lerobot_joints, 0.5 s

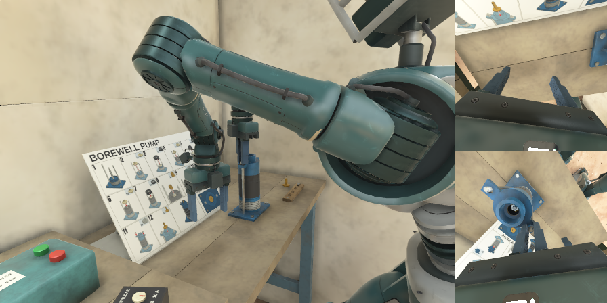R joints 99 31 -90 102 -82 93 10, 443 -100 194, 1 -1 -100, -87 49 -2, 12. L joints 116 22 -129 103 -70 59 45, 439 94 100, 1 0 -100, -39 -92 0, 82. Torso joints 324. Base. Camera 37 639 410, 52 -83 -22, -85 -52 -3
{"right_j1.pos": 99.1, "right_j2.pos": 31.4, "right_j3.pos": -90.0, "right_j4.pos": 101.7, "right_j5.pos": -82.3, "right_j6.pos": 93.5, "right_j7.pos": 9.6, "right_grip.pos": 11, "left_j1.pos": 115.9, "left_j2.pos": 21.6, "left_j3.pos": -128.5, "left_j4.pos": 103.1, "left_j5.pos": -70.2, "left_j6.pos": 58.5, "left_j7.pos": 45.0, "left_grip.pos": 74, "t1.pos": 324.3, "forward.pos": 0.0, "left.pos": 0.0, "turn_left.pos": 0.0}

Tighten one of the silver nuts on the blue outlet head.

{"right_j1.pos": 101.4, "right_j2.pos": 31.3, "right_j3.pos": -92.8, "right_j4.pos": 101.8, "right_j5.pos": -81.2, "right_j6.pos": 91.6, "right_j7.pos": 72.2, "right_grip.pos": 0, "left_j1.pos": 115.9, "left_j2.pos": 21.6, "left_j3.pos": -128.5, "left_j4.pos": 103.1, "left_j5.pos": -70.1, "left_j6.pos": 58.5, "left_j7.pos": 45.0, "left_grip.pos": 74, "t1.pos": 324.1, "forward.pos": -0.2, "left.pos": 0.0, "turn_left.pos": 0.0}
